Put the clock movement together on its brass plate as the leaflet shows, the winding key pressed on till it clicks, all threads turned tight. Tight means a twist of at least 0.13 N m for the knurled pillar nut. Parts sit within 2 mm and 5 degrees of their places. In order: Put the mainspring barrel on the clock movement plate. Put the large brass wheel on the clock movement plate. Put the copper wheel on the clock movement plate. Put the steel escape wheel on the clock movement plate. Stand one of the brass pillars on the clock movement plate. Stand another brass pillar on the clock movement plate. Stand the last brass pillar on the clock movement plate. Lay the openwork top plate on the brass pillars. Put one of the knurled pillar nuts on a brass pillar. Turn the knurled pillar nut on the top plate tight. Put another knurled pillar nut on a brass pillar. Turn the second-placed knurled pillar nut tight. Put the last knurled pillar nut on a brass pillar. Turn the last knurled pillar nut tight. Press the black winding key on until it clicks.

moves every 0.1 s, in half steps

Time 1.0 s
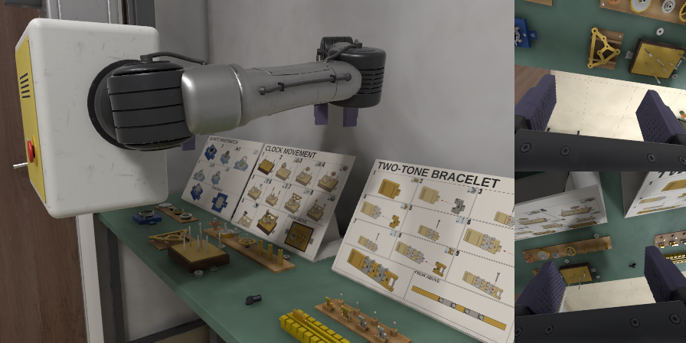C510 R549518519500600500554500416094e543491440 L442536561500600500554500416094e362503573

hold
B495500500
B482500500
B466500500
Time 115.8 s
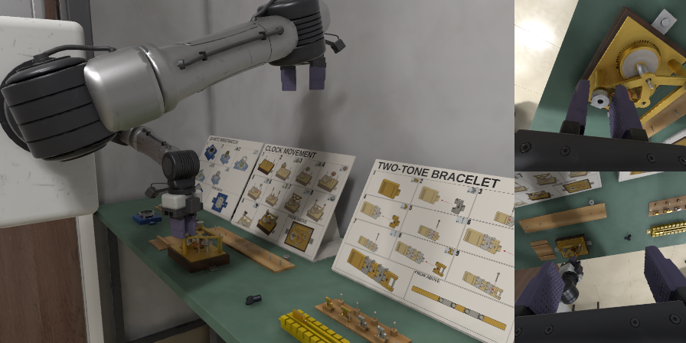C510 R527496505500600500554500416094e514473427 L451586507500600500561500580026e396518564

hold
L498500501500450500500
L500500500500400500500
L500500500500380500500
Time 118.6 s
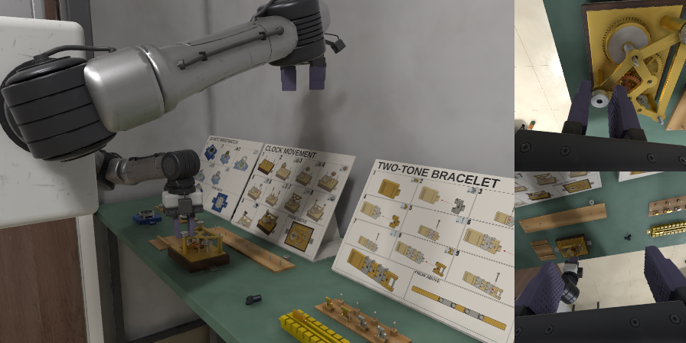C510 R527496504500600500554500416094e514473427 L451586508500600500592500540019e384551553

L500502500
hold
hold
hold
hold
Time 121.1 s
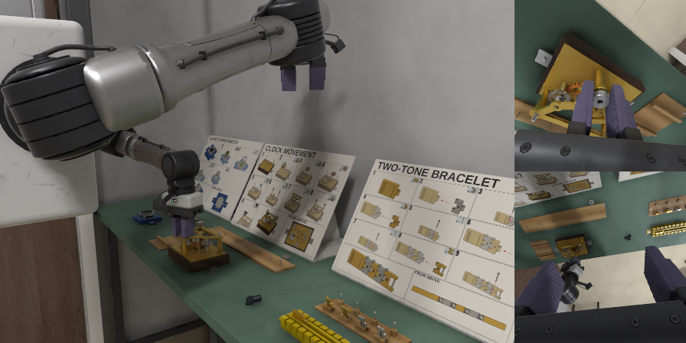C510 R527496504500600500554500416094e514473427 L451587507500600500422500563018e392527563

L501500502500622500500e512474505
L501500502500622500500
L501500502500622500500
L501500502500620500510
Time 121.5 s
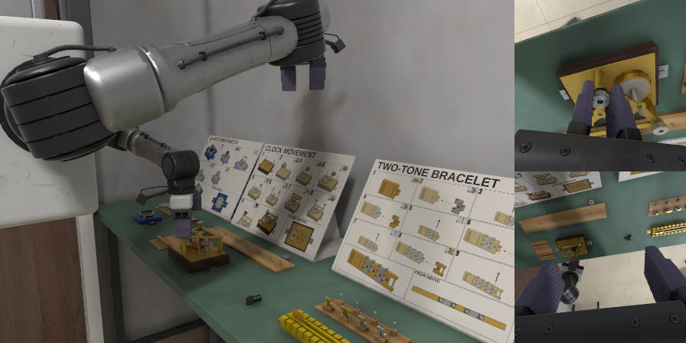C510 R527496504500600500554500416094e514473427 L451587507500600500501500600018e394523563

L501500502500622500508
L501500502500614500500
L501500502500572500500
hold
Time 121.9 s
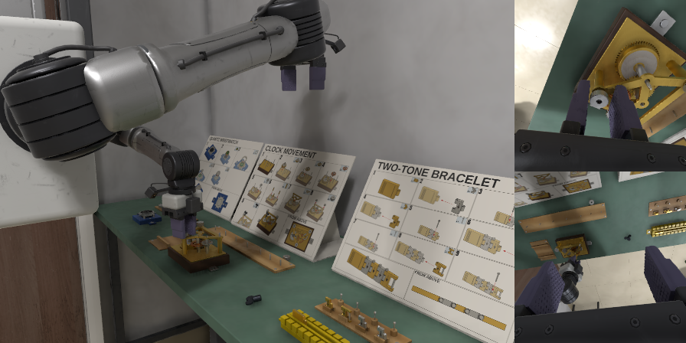C510 R527496505500600500554500416094e514473427 L451587508500600500561500579026e395519564

L499500498500504500500
L500500497
hold
hold
hold
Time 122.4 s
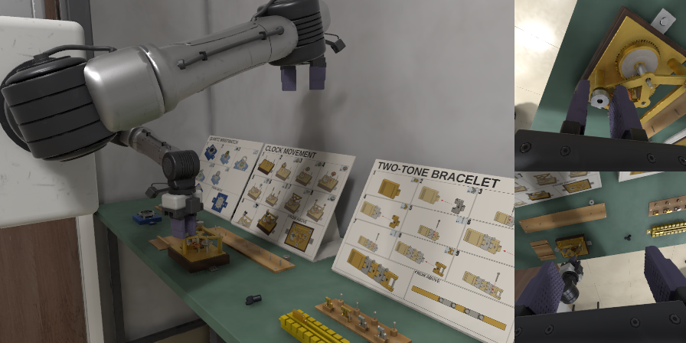C510 R527496505500600500554500416094e514473427 L451587508500600500561500579026e396519564

L500500500500450500500e496504501
L500500500500400500500
L500500500500380500500
L500500500500380500500
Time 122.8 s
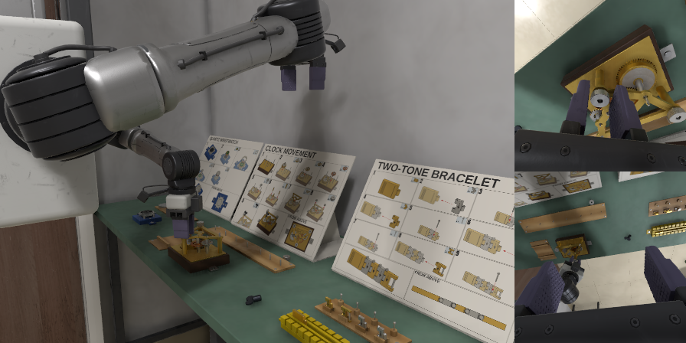C510 R527496505500600500554500416094e514473427 L451586508500600500508500600026e394522564

L500500500500378500500
L498500501500378500500
L500500500500378500500e492516497
L500500500500378500500
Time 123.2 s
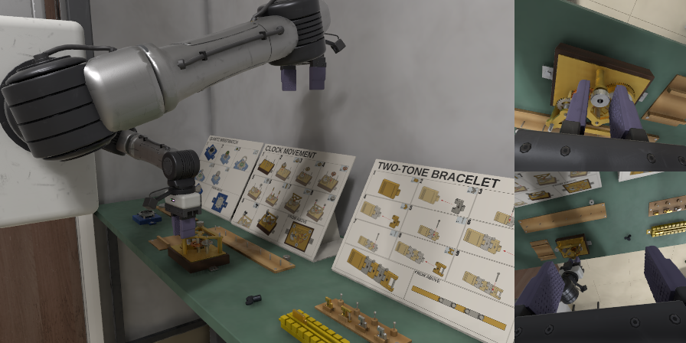C510 R527496505500600500554500416094e514473427 L451586508500600499427500569026e392526563

L500500500500378500500
L500502500500378500500
L500502500501380502500
L500500500500380500500
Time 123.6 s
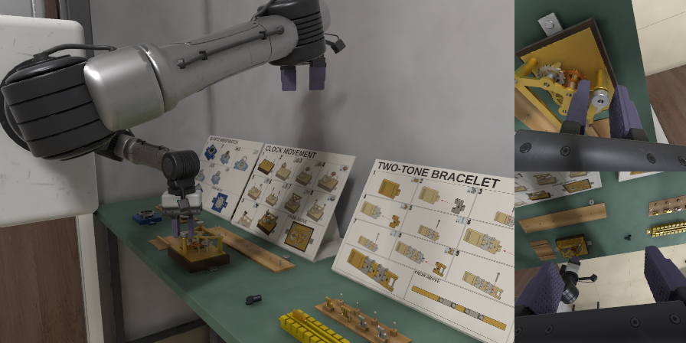C510 R527496505500600500554500416094e514473427 L451587508500600500401500486026e390531562

L500500500500378500500e493516495
L500500500500378500500
L500500500500378500500
L500500500500378500500
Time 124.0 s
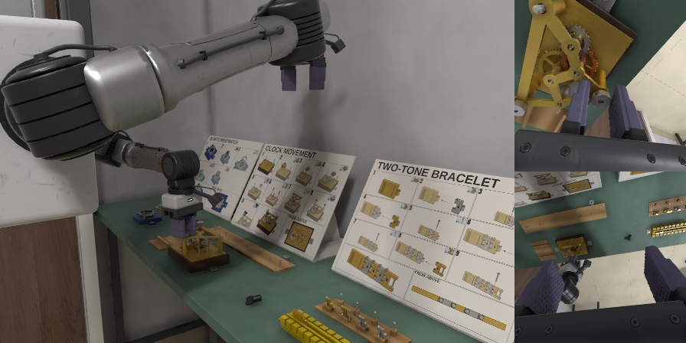C510 R527496505500600500554500416094e514473427 L451587508500600500439500420026e388535560

L500500500500378500500
L500500500500378500500
L500500500500378500500e495520491
L500500500500380500500
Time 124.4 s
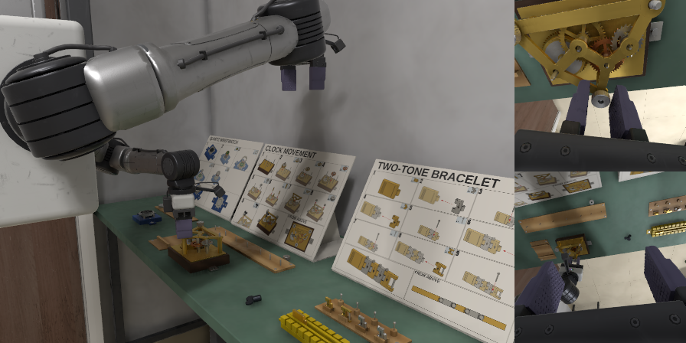C510 R527496505500600500554500416094e514473427 L451586508500600500536500407026e387541558

L500500500500380500500
L499502498500378500500
L499502498500378500500
L500500500500378500474e495524488
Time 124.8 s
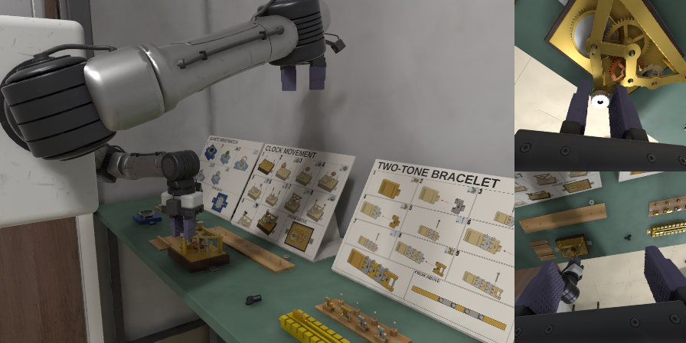C510 R527496504500600500554500416094e514473427 L451587508500600500595500469026e385547555

L500500500500378500500
L500500500500386500500
L502500499500428500500
hold
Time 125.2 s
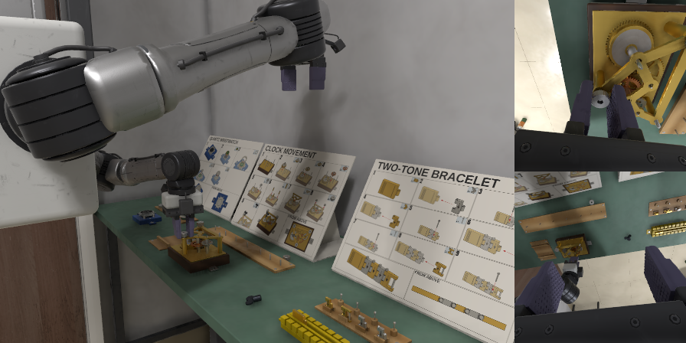C510 R527496504500600500554500416094e514473427 L451587507500600500590500543019e384552553

hold
hold
hold
hold
L501500502500548500500
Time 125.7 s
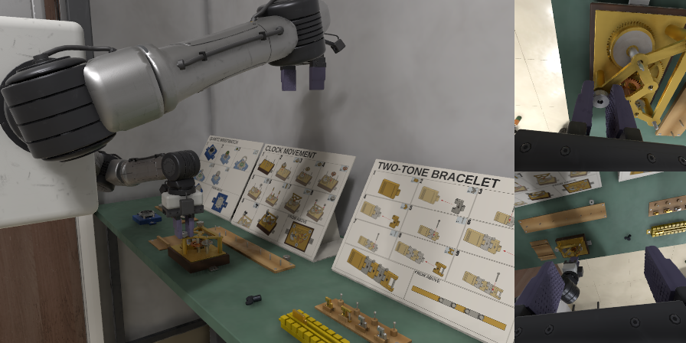C510 R526496504500600500554500416094e514473427 L451587507500600500591500541018e384552553

L501500502500598500500
L501500502500620500500e506466519
L501500502500622500500
L501500502500622500500
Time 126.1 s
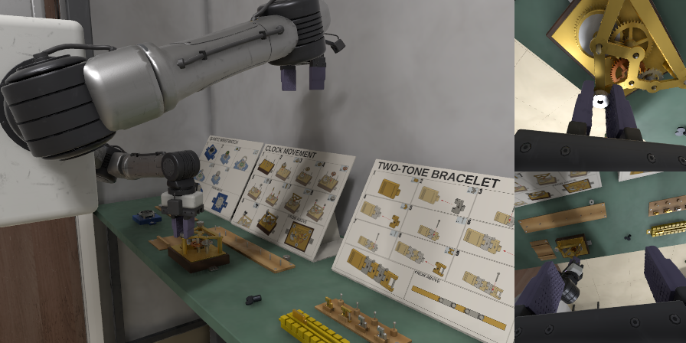C510 R526496504500600500554500416094e514472427 L451587507500600500590500457018e385546556

L501500502500622500500
L501500502500622500500
L501500502500624500500
L501500502500624500500e509470513
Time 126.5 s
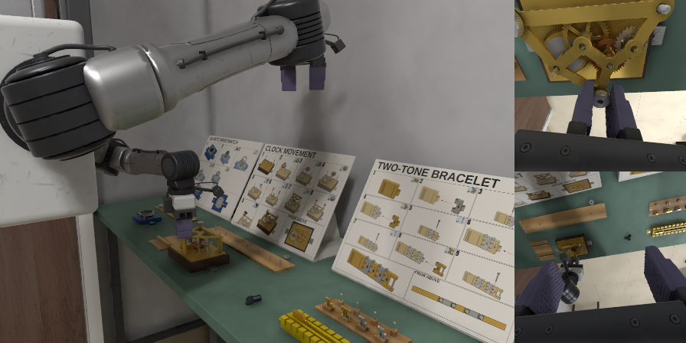C510 R527496504500600500554500416094e514473427 L451587507500600500522500402018e387541558

L501500502500622500500
L501500502500622500500
L501500502500622500500
L500500500500622500500
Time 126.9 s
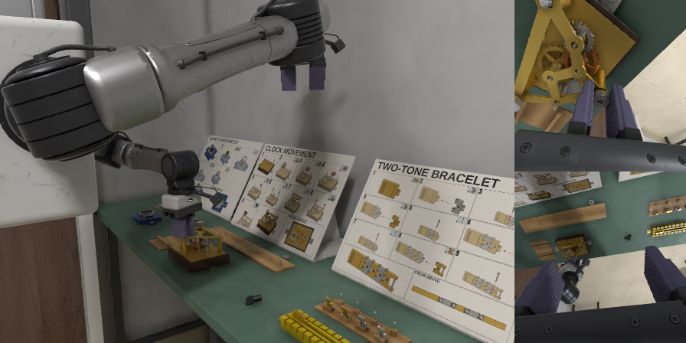C510 R526496504500600500554500416094e514473427 L451587508500600500437500422018e388536560

L500500500500622500500
L500500500500622500500e512472508
L500500500500620500500
L500500500500620500500
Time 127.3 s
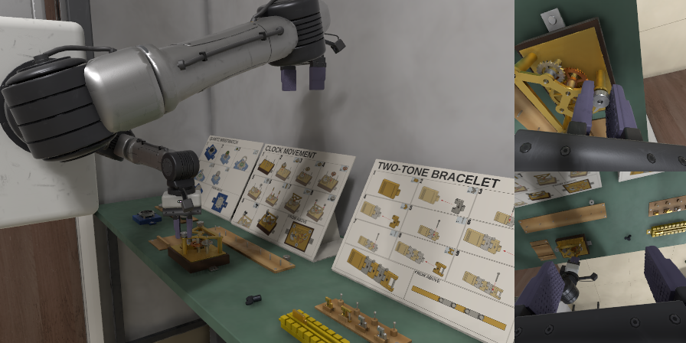C510 R527496505500600500554500416094e514473427 L451587508500600500400500500018e390530562

L500500500500622500500
L500500500500622500500
L500500500500622500500
L500500500500622500500
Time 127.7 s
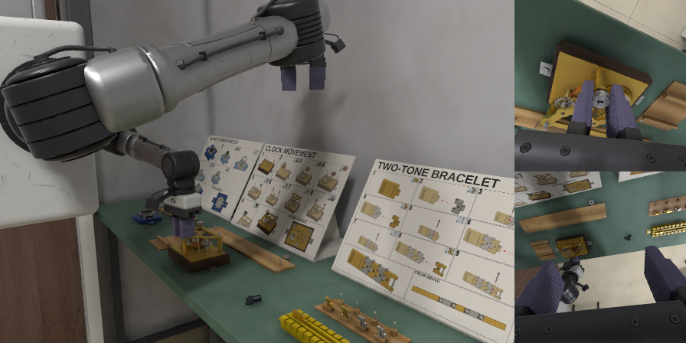C510 R527496505500600500554500416094e514473427 L451587507500600500429500571018e392526563

L500500500500622500500e514472504
L500500500500622500500
L500500500500622500510
L500500500500620500508
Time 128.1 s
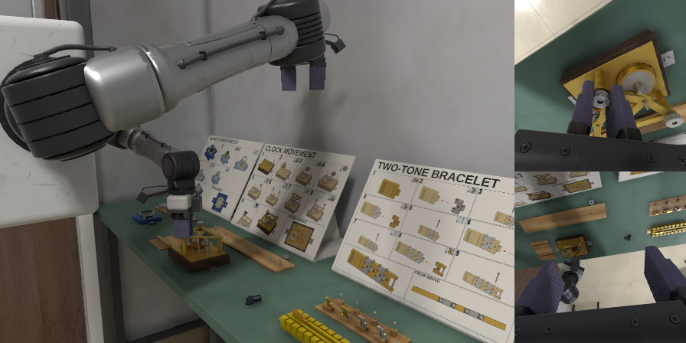C510 R527496505500600500554500416094e514473427 L451587507500600500522500597018e395521564

L500500500500612500500
L500500500500572500500
L500500500500528500500
hold
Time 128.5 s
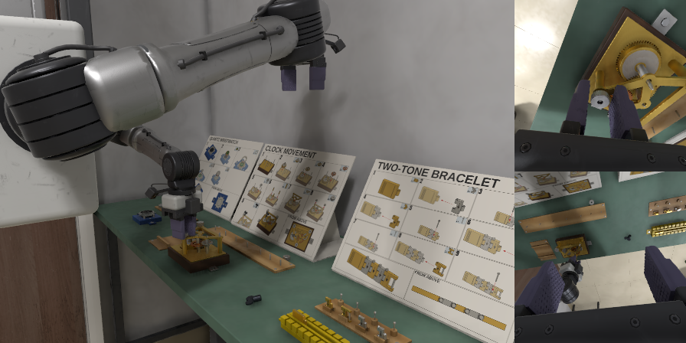C510 R527496505500600500554500416094e514473427 L451587507500600500561500579026e396519564

hold
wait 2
L500500500500454500500
L500500500500408500500
L500500500500390500500
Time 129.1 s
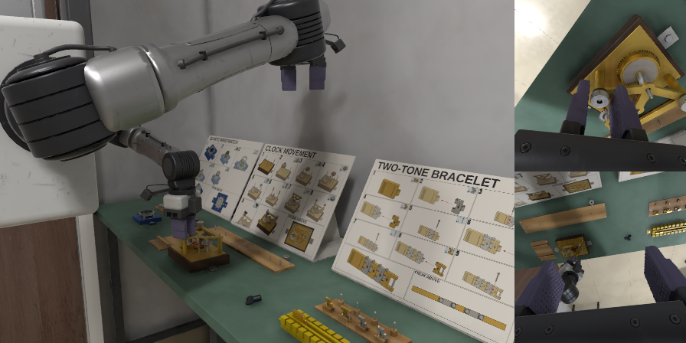C510 R527496505500600500554500416094e514473427 L451587508500600500533500595026e395521564

L500500500500390500500
L500500500500388500500e493514498
L500500500500388500500
L500500500500388500500
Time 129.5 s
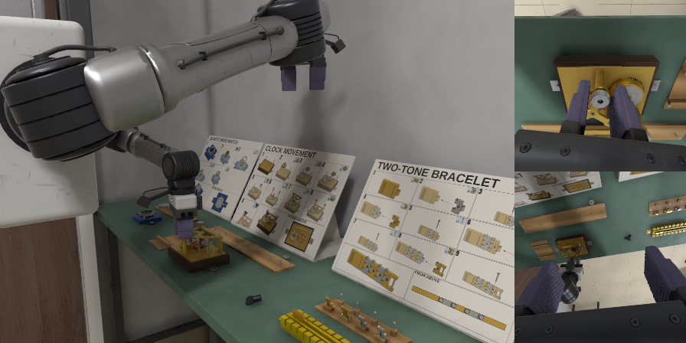C510 R527496505500600500554500416094e514473427 L451587508500600499453500588026e393524563

L500500500500388500500
L500500500500388500500
L500500500501390502500
L500500500501390502500
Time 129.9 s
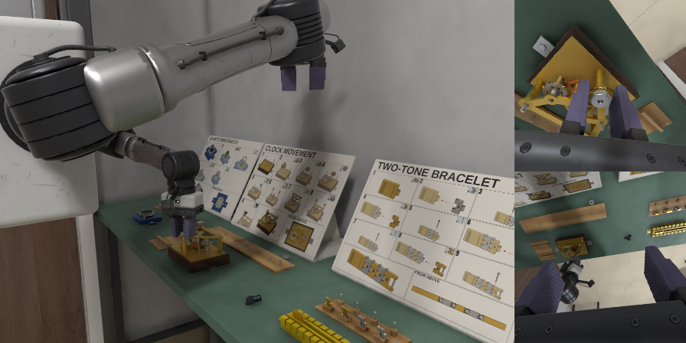C510 R527496505500600500554500416094e514473427 L451587508500600500403500526026e391529562

L500500500500388500500
L500500500500388500500e493516495
L500500500500388500500
L500500500500388500500
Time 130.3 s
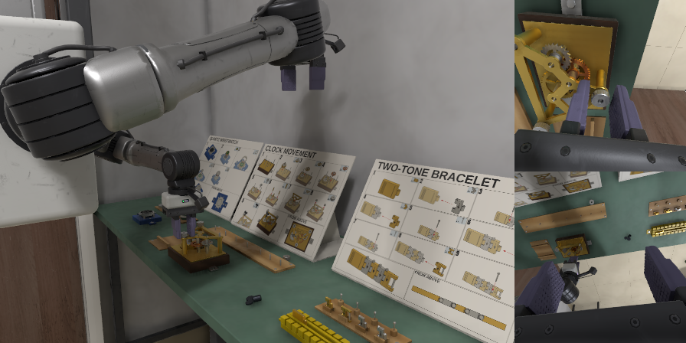C510 R527496505500600500554500416094e514473427 L451587508500600500416500446026e389533561

L500502500500390500500
L500502500500390500500
L500500500500388500474e495516494
L500500500500388500500
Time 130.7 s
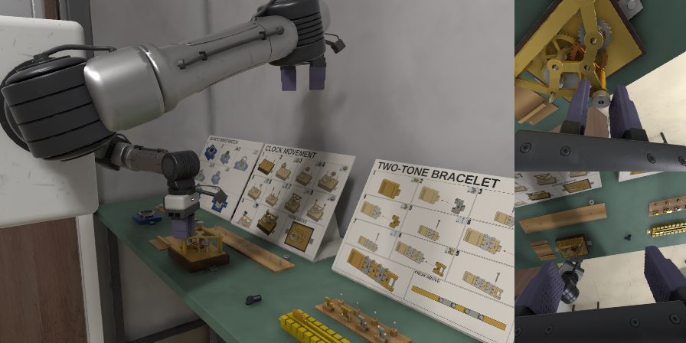C510 R527496504500600500554500416094e514473427 L451587508500600500482500402026e388537560

L500500500500396500500
L499500498500434500500
L500500500500476500500
hold
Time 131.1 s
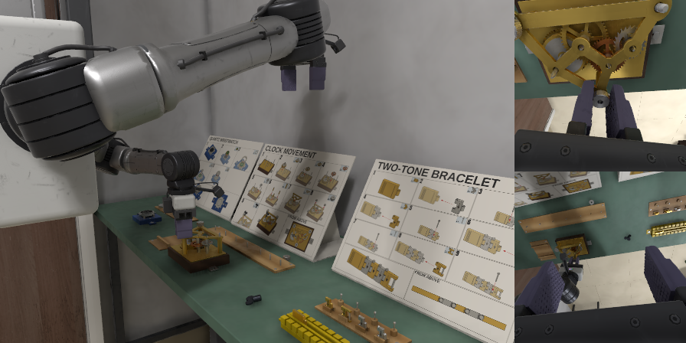C510 R527496504500600500554500416094e514473427 L451587507500600500531500405018e387540558

hold
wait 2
L500500500500548500500
L500500500500594500500
L500500500500614500500
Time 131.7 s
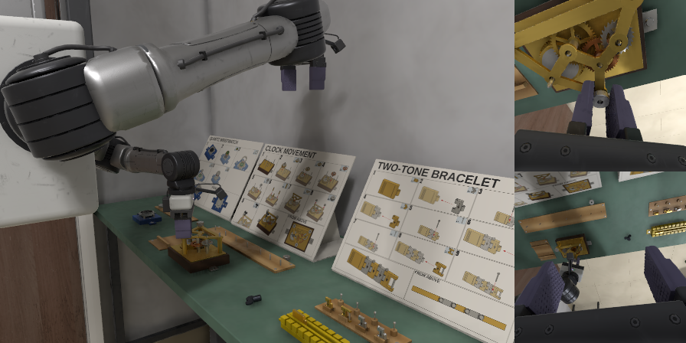C510 R527496505500600500554500416094e514473427 L451587507500600500508500400018e387539559

L500500500500616500500
L500500500500616500500e511472509
L500500500500616500500
L500500500500616500500
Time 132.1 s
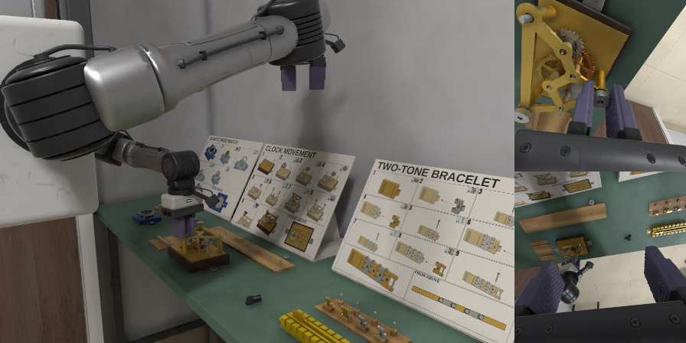C510 R527496505500600500554500416094e514473427 L451587507500600500423500436018e389533561

L500500500500616500500
L500500500500616500500
L500500500500616500500
L500500500500616500500
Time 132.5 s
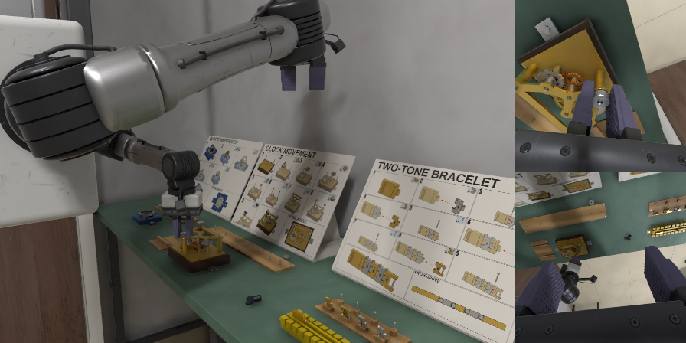C510 R527496505500600500554500416094e514473427 L451587507500600500401500516018e391530562

L500500500500616500500e511474506
L500500500500616500500
L500500500500616500500
L500500500500614500500
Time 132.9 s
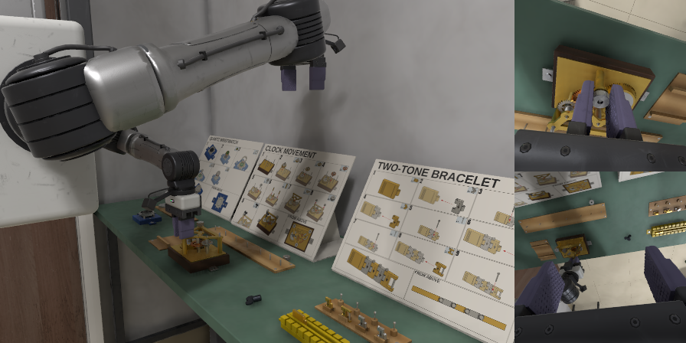C510 R527496505500600500554500416094e514473427 L451587507500600500447500585018e393525563

L500500500500608500500
L500500500500570500500
L500500500500528500500
hold
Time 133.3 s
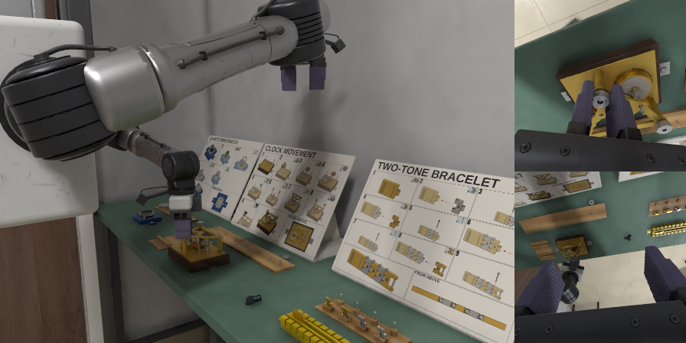C510 R527496505500600500554500416094e514473427 L451587507500600500495500600018e394523563

hold
L500500500500502500510
L500500500500502500509
hold
hold
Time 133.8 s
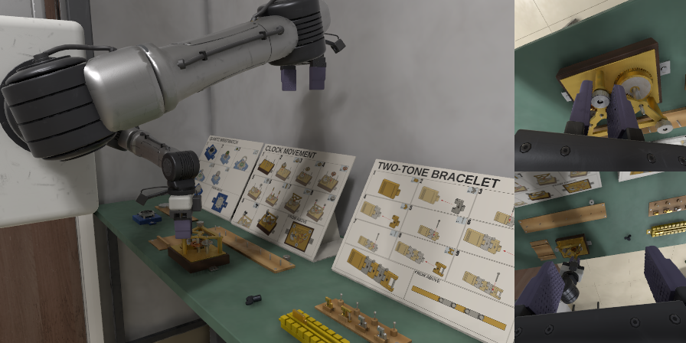C510 R527496505500600500554500416094e514473427 L451587507500600500496500600025e394523563

hold
hold
L500496500
L500482500
L501468502500498500500
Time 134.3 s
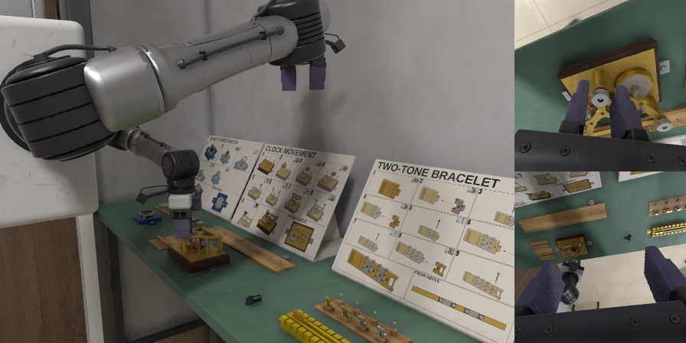C510 R527496504500600500554500416094e514473427 L451585507500600500496500600027e394522564

L508466501500488500500
L517474501500474500506
L534488502500450500500
L548496503500428500500e533506492
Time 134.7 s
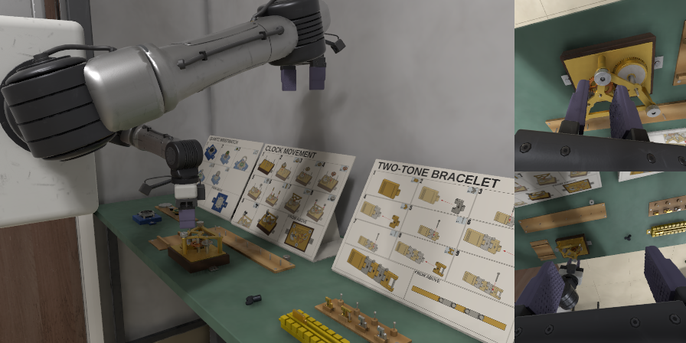C510 R527496505500600500554500416094e514473427 L453580508500600500483500598027e396520564

L561500503500408500500e543510489
L569500503500396500500e548514485
L572500504500390500500
L571500505500388500500
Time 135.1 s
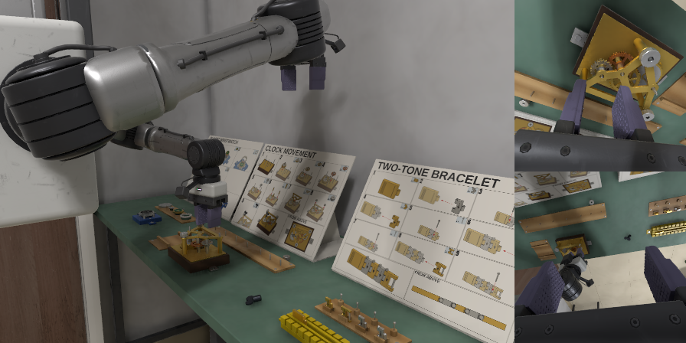C510 R527496505500600500554500416094e514472427 L467580508500600500423500564033e406523560

L571500505500388500500
L571502505500390500500
L572504504502390499500
L572510504502390499500e547518472
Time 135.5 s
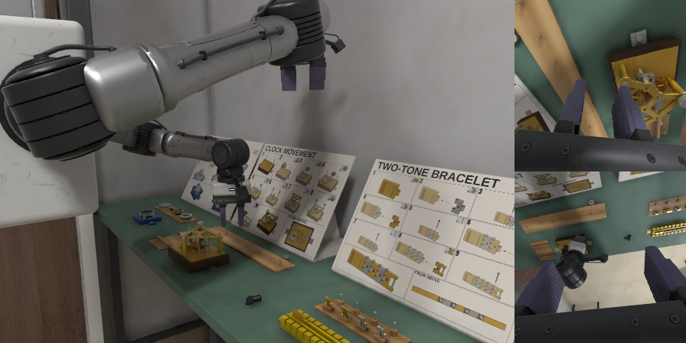C510 R527496505500600500554500416094e514473427 L484580510500600500403500478033e416528555

L571520505502388499500e547520469
L571530505500388500500e546526465
L572536504500390500500
L572540504502390499500
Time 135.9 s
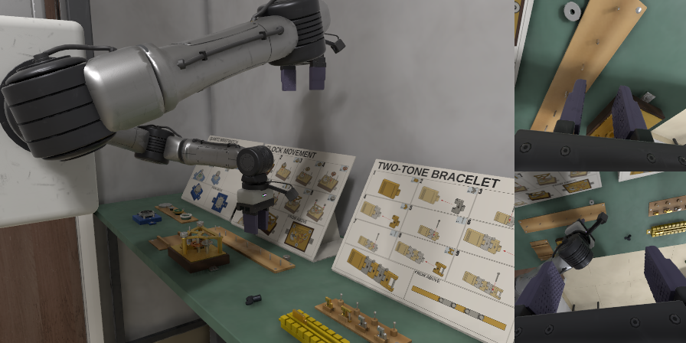C510 R527496505500600500554500416094e514473427 L497585510499600500442499419033e427533547

L571542505502390499500
L568540505502392499500
L562536504502402499500
L554532504500418497500e538518456
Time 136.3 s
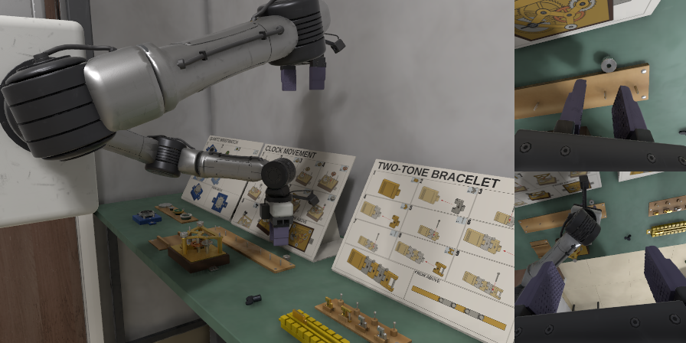C510 R527496505500600500554500416094e514473427 L512593511499600500517500402033e437540536

L540522503500440497500e529506469
L524512503500462500500
L510506502500482500500
hold
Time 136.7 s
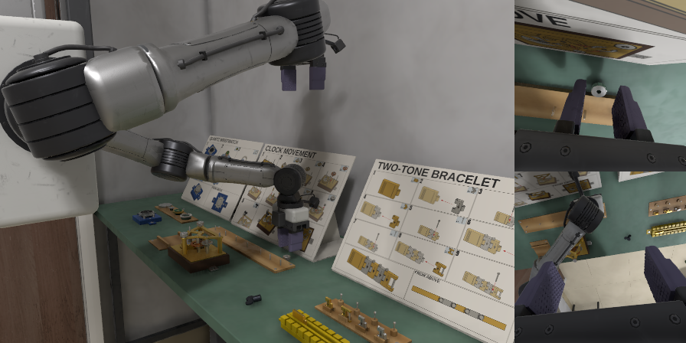C510 R527496505500600500554500416094e514473427 L520598512500600500555500416033e441541531

hold
L500500500
L500502500
L500512500
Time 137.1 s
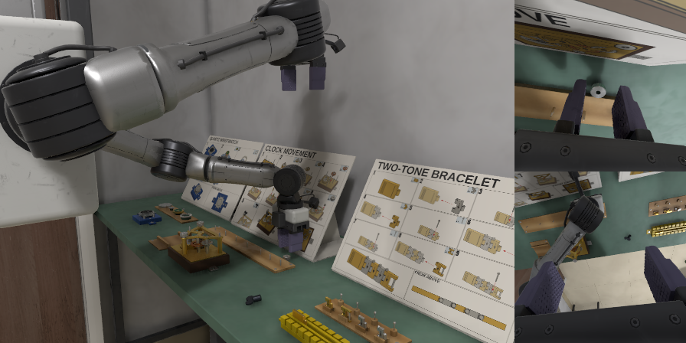C510 R527496505500600500554500416094e514473427 L520598512500600500555500416033e441541531

L500526500
L499532498
L500530500500500500467
L500520500
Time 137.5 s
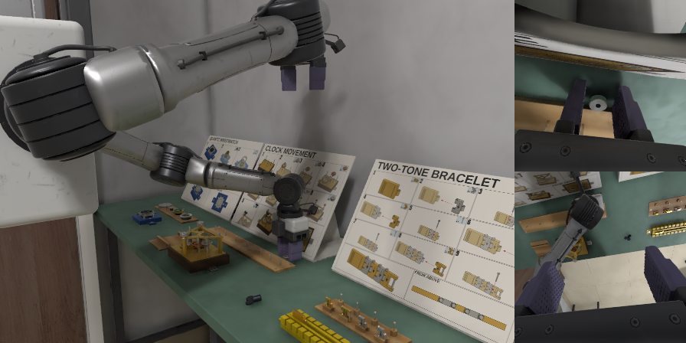C510 R527496504500600500554500416094e514473427 L520605512500600500554500416033e441544529

hold
L500502500
hold
hold
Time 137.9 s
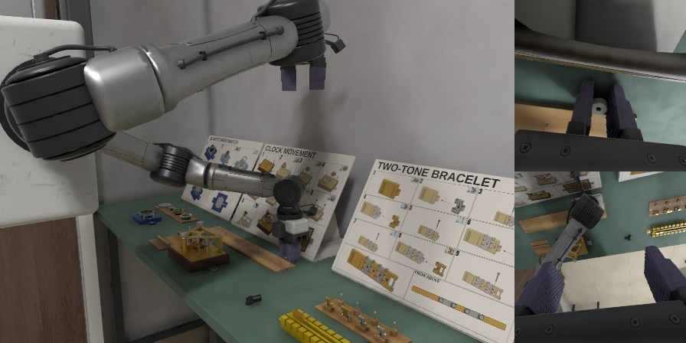C510 R527496505500600500554500416094e514473427 L520605512500600500554500416019e441545529

hold
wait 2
L500490500
L500476500
L501464502
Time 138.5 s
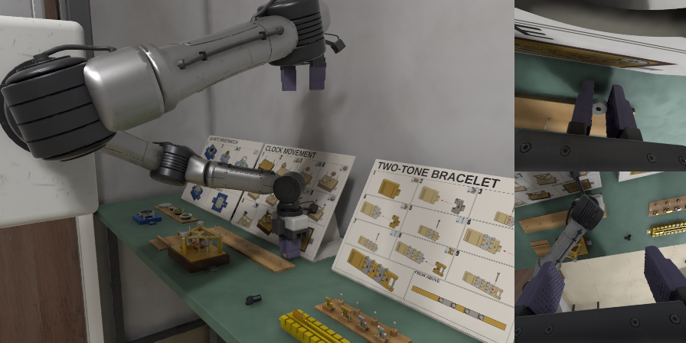C510 R527496504500600500554500416094e514473427 L520602512500600500554500416018e441544530

L498460501500498500500
L490456501500490500500
L477456498500478500500
L456458498500456500500
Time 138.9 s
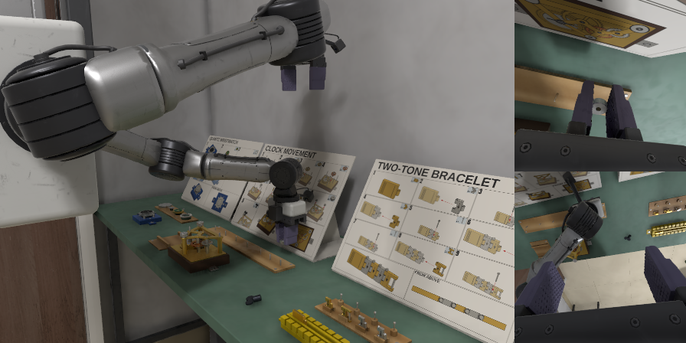C510 R527496505500600500554500416094e514473427 L516592512501600500564500423018e439541534

L435460498501434502500e450502543
L416456499498416501500
L407452496498406501500
L401460496498400501500
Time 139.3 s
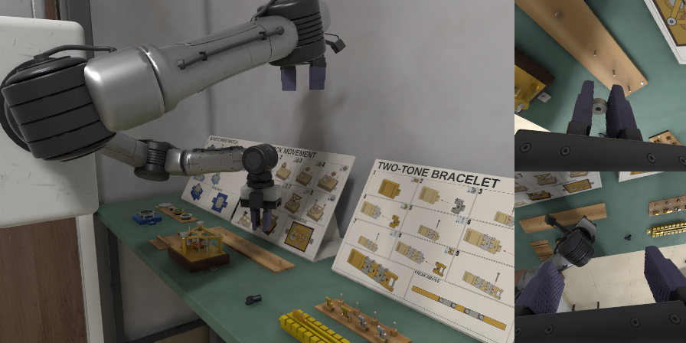C510 R527496505500600500554500416094e514473427 L498583511501600500597499476018e426543543

L398470496498396501500
L400484497500396503500e423524525
L405496498500404503500e426524519
L425502496500422500500e438524511
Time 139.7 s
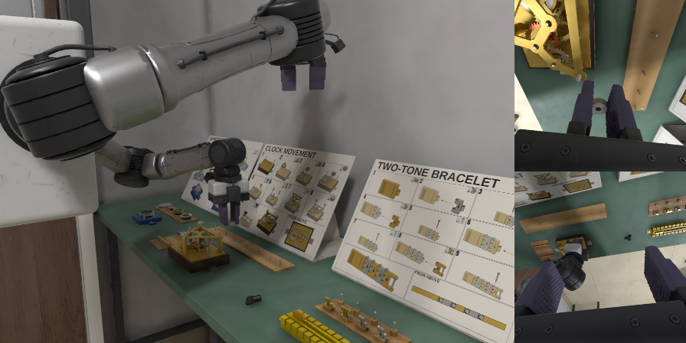C510 R527496505500600500554500416094e514473427 L478580510500600500589500546018e409548549

L445506498500442500500e451520505
L469514498498466501500
L486522499498484501500
L497518500
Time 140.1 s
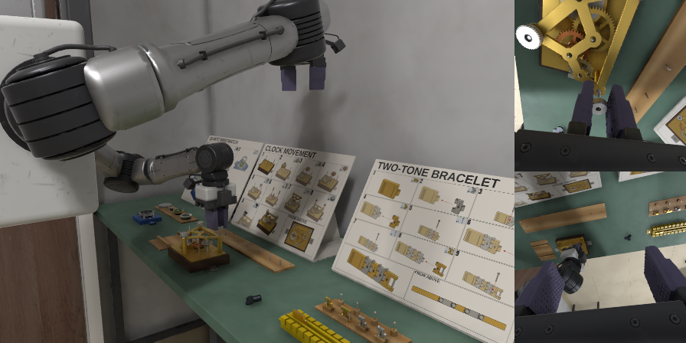C510 R527496505500600500554500416094e514473427 L472583510500600500576500564018e402552549

hold
L500500500
hold
hold
L500504500
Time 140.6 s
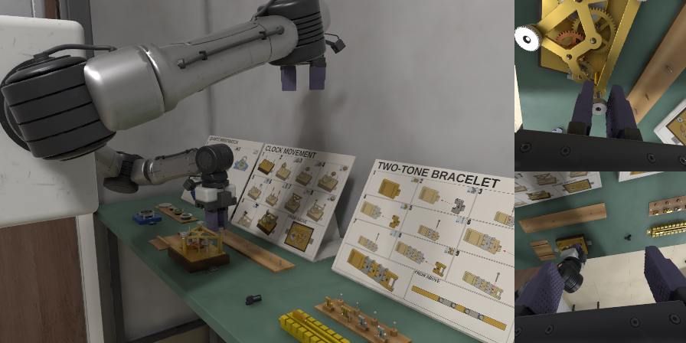C510 R527496505500600500554500416094e514473427 L472583510500600500577500564018e402552549

L500508503
L498510501
L500508500
L500506500
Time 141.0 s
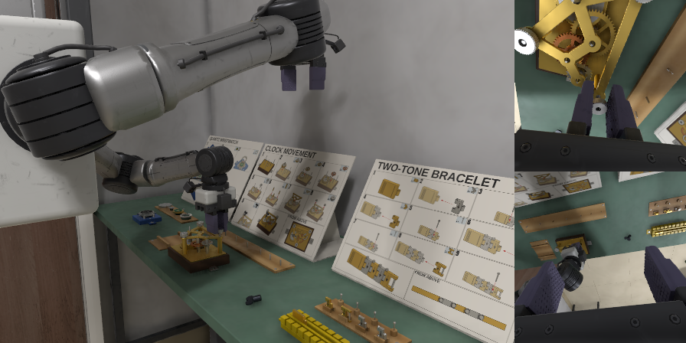C510 R527496505500600500554500416094e514473427 L472585510500600500577500564018e401553549

hold
hold
hold
L504504502500548500500
L508508503502598499500
